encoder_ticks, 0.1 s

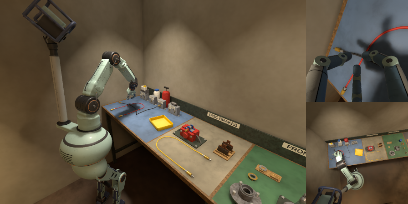R joints 4 31 102 58 36 68, 564 86 946, 30 48 -82, -40 -72 -57, 26, tips 0 -20 146, 18 10 147, -18 10 147. Torso joints 281. Base. Camera -609 -787 1534, 82 41 -41, 45 -89 0
2092,2403,3207,2711,2462,2822,26,0,-20,146,18,10,147,-18,10,147,281,0,0,2048

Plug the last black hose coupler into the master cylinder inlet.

2082,2477,3139,2755,2593,2688,25,0,-20,146,18,10,147,-18,10,147,281,0,0,2048
